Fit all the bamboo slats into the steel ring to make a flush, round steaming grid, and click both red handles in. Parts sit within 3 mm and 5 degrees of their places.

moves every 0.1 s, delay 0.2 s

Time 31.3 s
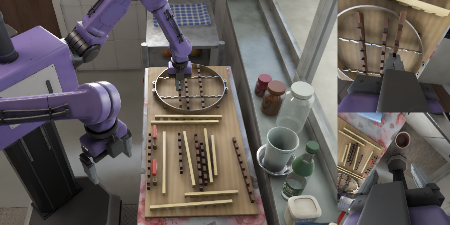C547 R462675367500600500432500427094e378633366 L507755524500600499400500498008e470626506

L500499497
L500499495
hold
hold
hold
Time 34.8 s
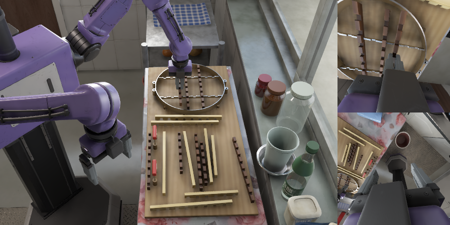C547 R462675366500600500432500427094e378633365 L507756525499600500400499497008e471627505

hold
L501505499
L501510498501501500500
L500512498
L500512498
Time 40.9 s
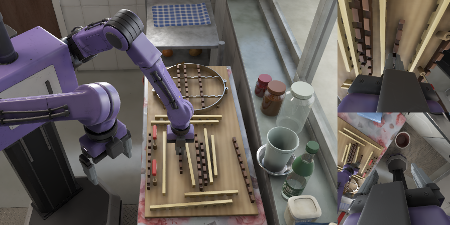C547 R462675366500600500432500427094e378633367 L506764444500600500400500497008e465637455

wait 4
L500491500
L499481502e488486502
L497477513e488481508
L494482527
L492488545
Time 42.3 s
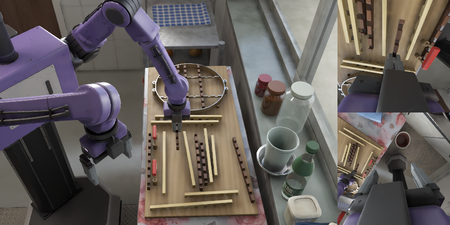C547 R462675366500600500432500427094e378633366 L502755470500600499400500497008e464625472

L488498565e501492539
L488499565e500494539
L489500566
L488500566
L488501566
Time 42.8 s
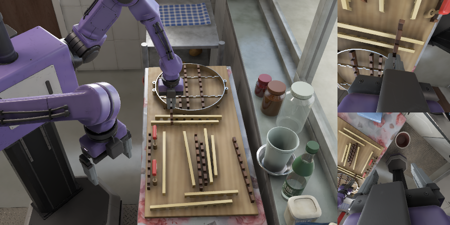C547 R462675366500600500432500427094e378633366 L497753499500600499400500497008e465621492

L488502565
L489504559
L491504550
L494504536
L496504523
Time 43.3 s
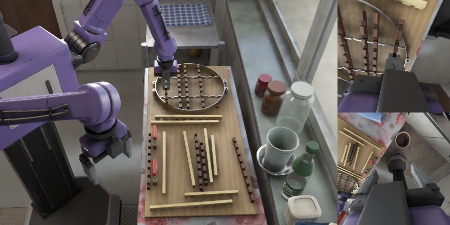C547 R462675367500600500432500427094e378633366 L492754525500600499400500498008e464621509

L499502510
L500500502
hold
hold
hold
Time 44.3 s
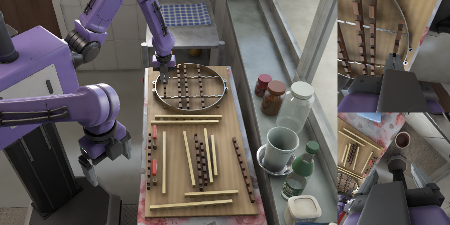C547 R461675366500600500431500427094e378633366 L491755533500600500400500498008e463623515

L501514500
L501512499
L500511499
L500509499501500500500
hold
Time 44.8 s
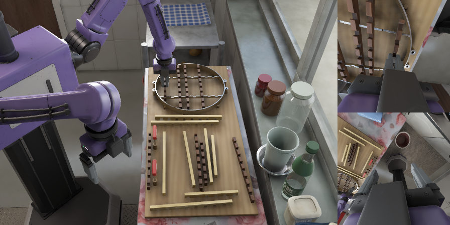C547 R462675367500600500432500427094e378633366 L491761533500600499400500498009e467626517

hold
hold
hold
L500502498501500500510
hold
hold
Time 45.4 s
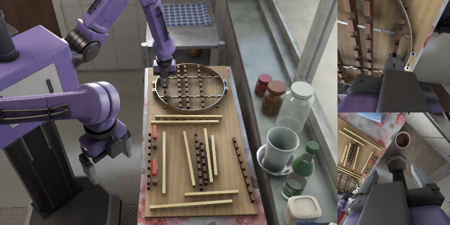C547 R461675366500600500432500427094e378633366 L491762533500600500400500498008e467627517

L500500499
L500499498
hold
L500498497
L500495498
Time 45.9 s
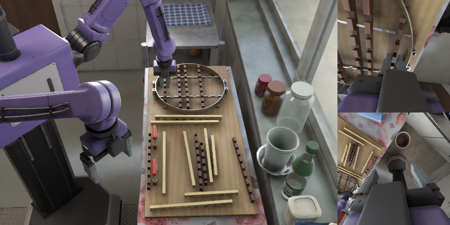C547 R462675367500600500432500427094e378633365 L491762534500600500400500498018e468627516

L500491499
L500488499
L500488497
L500490489
L501493479
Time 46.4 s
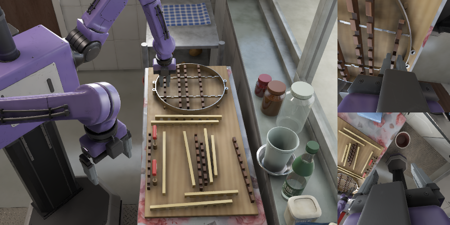C547 R462675367500600500432500427094e378633365 L491758533500600501400500498018e465624514

L502493464
L501493452
L501491442
L500490437e495492463
L499489434499500500500e491492461
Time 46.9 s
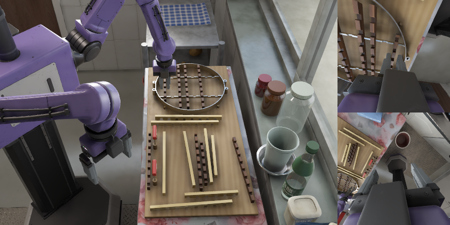C547 R462675367500600500432500427094e378633365 L491755523500600501400500498018e464621506

L498489433
L497489433
L494490434
L493491434
L491493435
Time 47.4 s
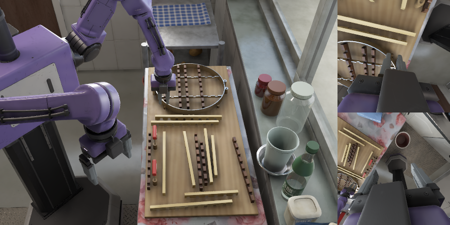C547 R462675366500600500432500427094e378633366 L490749491500600501400500498018e457617481

L490496437
L488499438
L486501437e476505464
L484502435
L483506437
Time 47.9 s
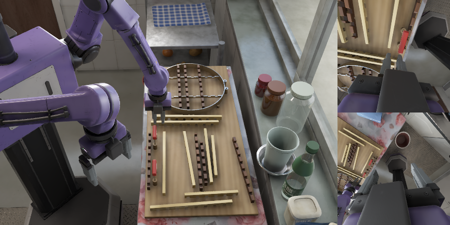C547 R462675367500600500432500427094e379633367 L485747463500600501400500498018e447617465

L484512442
L489524458
L494533474
L497531486
L499523491
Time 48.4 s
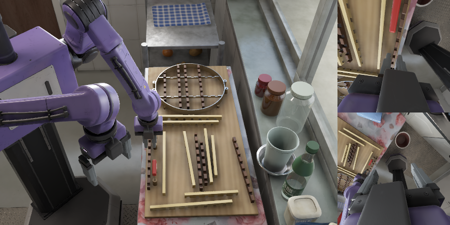C547 R461675366500600500432500427094e378633367 L478751440500600501400500498018e441622453

L499513495
hold
hold
hold
hold
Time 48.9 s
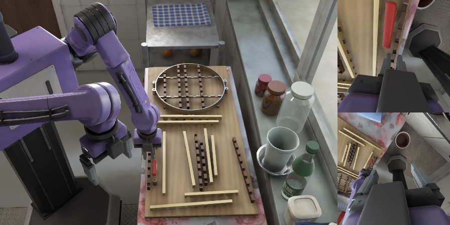C547 R462675366500600500432500427094e378633367 L477760436500600500400500497018e447628449

L501504499
L500507499500500499500
L500512499
L500514500
L500511500
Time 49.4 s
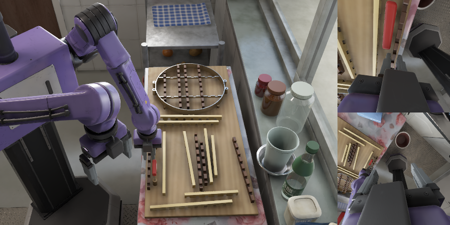C547 R462675366500600500432500427094e378633367 L478761436500600500400500497018e448630448

hold
L500502499
hold
L499501499500500500481
hold
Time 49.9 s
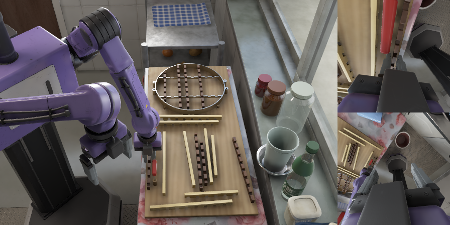C547 R462675366500600500432500427094e378633367 L478765436501600500400501497018e450631448

L500501500
hold
hold
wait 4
L500490500
L500480500e482486505
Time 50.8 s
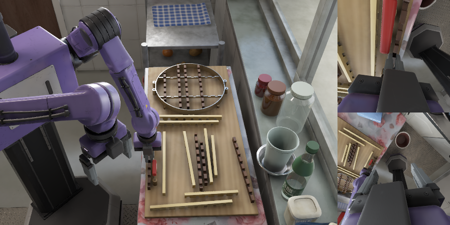C547 R462675366500600500432500427094e378633367 L478765436500600500400500497009e450631448

L500472499
L499471500
L499468499e480479515
L500467500e478480515
L500471500e478484512
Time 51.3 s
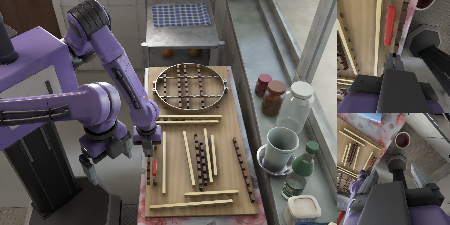C547 R462675366500600500432500427094e379633367 L477753436501600500400501497008e442624451

L500478501e481489509
L501487508e491492509
L505493517e501493511
L509498530e509493515
L512501541e515493520
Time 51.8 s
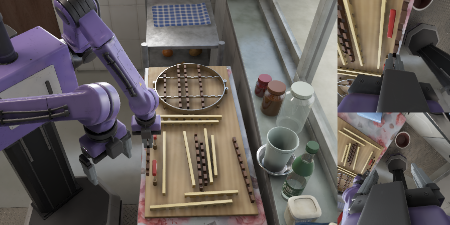C547 R461675366500600500432500427094e378633367 L478743438501600500400501497009e436618457

L514503551e519493524
L515503556
L515502558
L515501559
L515501560
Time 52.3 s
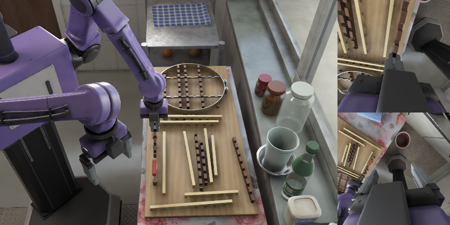C547 R462675366500600500432500427094e378633366 L485743460500600499400500498009e445615468

L514501560
L514501560
L513502560e514501530
L513507560
L512512560
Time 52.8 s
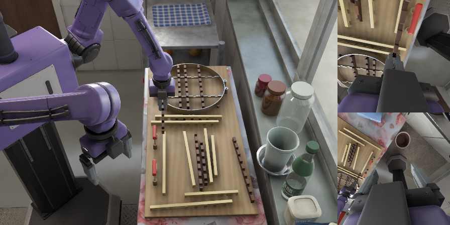C547 R462675366500600500432500427094e378633366 L491744487500600499400500498009e453614485

L511515559
L511516560
L510516560
L509516559
L508514552
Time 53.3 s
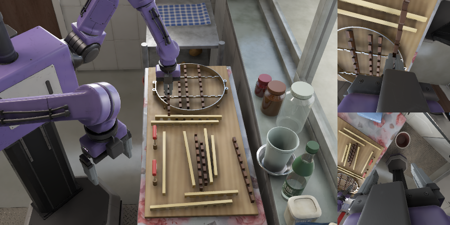C547 R462675366500600500432500427094e378633366 L496750514500600499400500498009e462619502

L507512544
L506509532
L504506520
L502503508
hold
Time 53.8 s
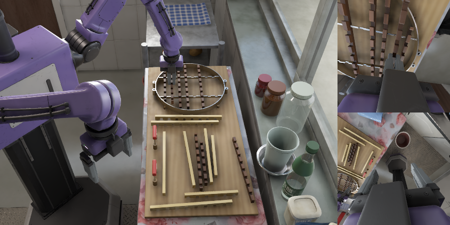C547 R462675368500600500432500427094e378633366 L499755532500600499400500498008e465624513

hold
hold
hold
hold
hold
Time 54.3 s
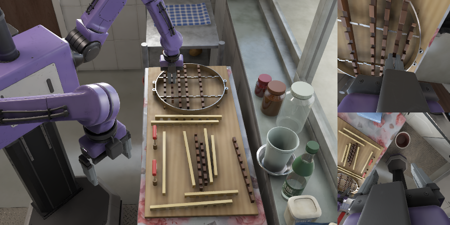C547 R461675366500600500432500427094e378633365 L499755533501600500400501498008e466624513

L501502502
hold
L501502501
hold
hold
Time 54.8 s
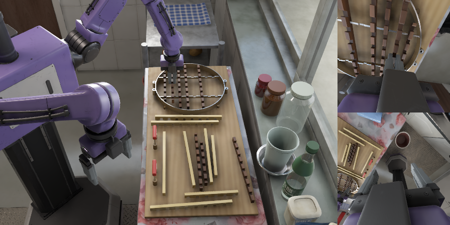C547 R462675366500600500432500427094e378633366 L499755534501600500400501498008e466625515

hold
hold
L499504494501500501500
L499509493
L499513494
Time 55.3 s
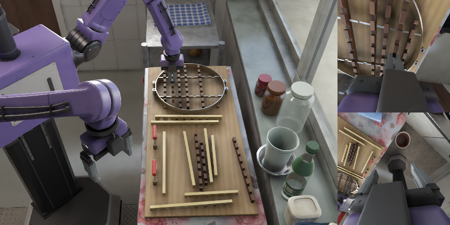C547 R462675368500600500432500427094e378633366 L499756535500600500400500497008e466625514

L500513498
L500512499
L500511500
L500508500
hold
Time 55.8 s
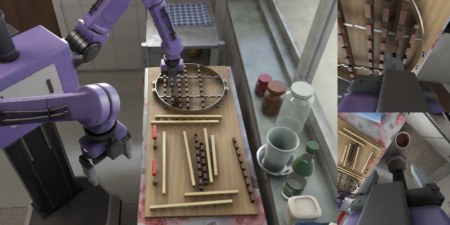C547 R462675366500600500431500427094e378633366 L499761533500600500400500498009e470628515

hold
hold
hold
L500501498501500500510
L500501498501500500505
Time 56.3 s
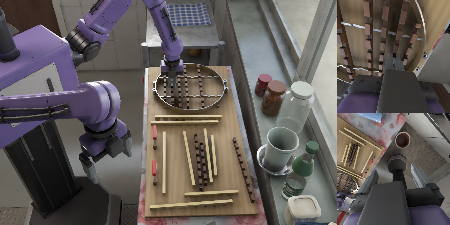C547 R461675367500600500432500427094e378633365 L499762533500600500400500498008e470629515

hold
L501500498500500500500
hold
hold
L500497499
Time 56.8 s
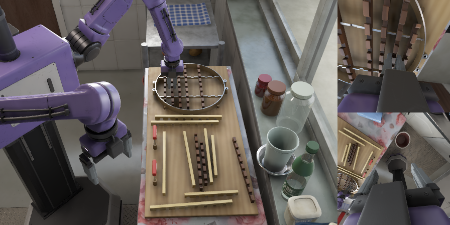C547 R462675366500600500432500427094e378633365 L499762533500600501400500498013e470629515

L500492499
L500488499
L499486498e493493499
L501487493
L503490486500500499500
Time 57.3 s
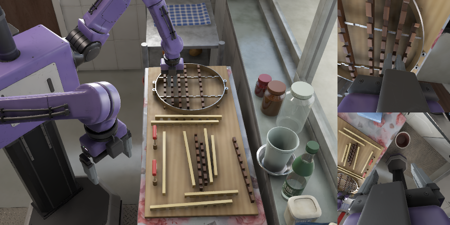C547 R462675366500600500432500427094e378633365 L499758533500600500400500497013e468626513

L506494474500500498500
L509496463500500497500
L512497452500500496500
L514497444500500496500
L515498440500500495500
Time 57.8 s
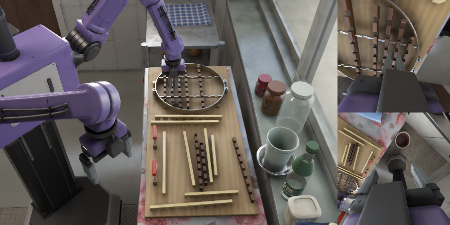C547 R462675367500600500432500427094e378633365 L501755524502600501400502498013e467623508

L515499439500500495500
L515500438500500495500
L516500439500500495500
L516501439499500495500
L516502440499500495500
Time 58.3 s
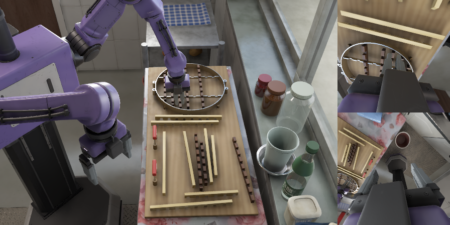C547 R462675366500600500432500427094e378633365 L507754497510600501401510497013e467623491

L516503441499500495500
L516504442499500495500e494511457
L516505443499500495500e491513454
L515505442499500495500e489515454
L515505439500500495500e488517457
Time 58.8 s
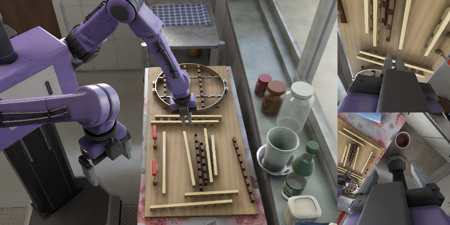C547 R462675366500600500432500427094e378633367 L515755468518598501402518497013e465627468

L514506438500501495500e487520458
L513507442500501495500
L511508450499500496500
L509507462499500497500
L506506474
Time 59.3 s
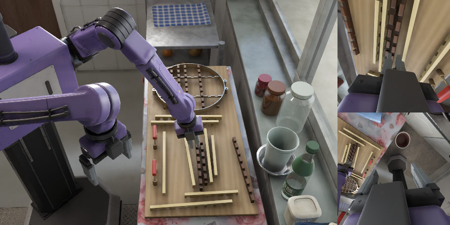C547 R462675366500600500432500427094e378633367 L521757442525597501403525497013e459636449

L504504484500500498500
hold
hold
hold
hold
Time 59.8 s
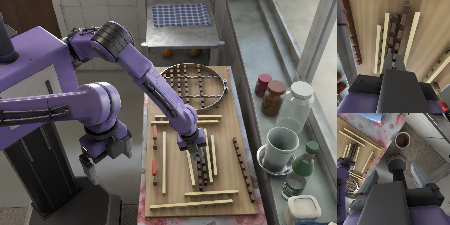C547 R462675366500600500432500427094e378633367 L523759435527596501404527497013e457640445

hold
hold
L499501499
hold
hold
L499501499
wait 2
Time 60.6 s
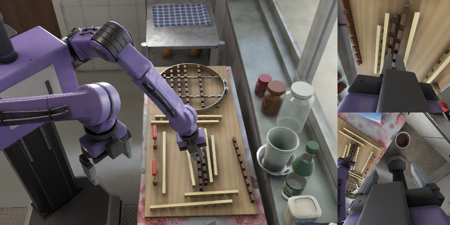C547 R462675366500600500432500427094e378633366 L523759434527596501404527497013e457640445

L499504500
L499508501500500501500
L499511501
L500512500
L500509500
L500506500
hold
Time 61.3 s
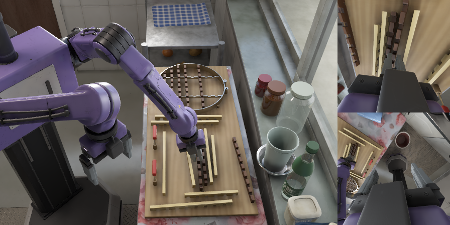C547 R462675366500600500432500427094e378633366 L523762435526596501404527497013e459642445

hold
L498501499
L496501499
L496501499
L497501500500500501500
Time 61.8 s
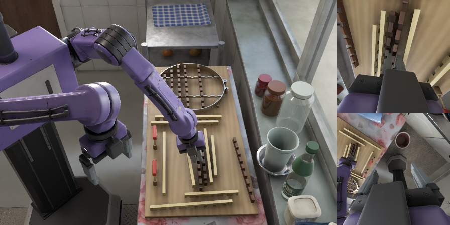C547 R462675366500600500432500427094e378633366 L522763435527596501404527497014e460643444

L499502500499501505500
L500503500499500510500
L500504500499500513500
L500504500500500514500
L500504500500500514500
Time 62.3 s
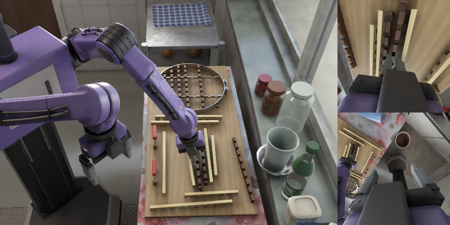C547 R462675366500600500432500427094e378633366 L521763435519598500402519497014e463643447

L500503500500500514500
L500502500500500510500
hold
hold
hold
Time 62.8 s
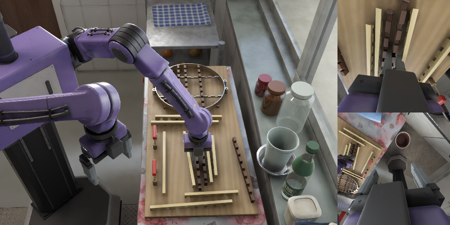C547 R462675366500600500432500427094e378633366 L522764435501600500400501497014e469646451

hold
hold
L500501499500500500486
hold
hold
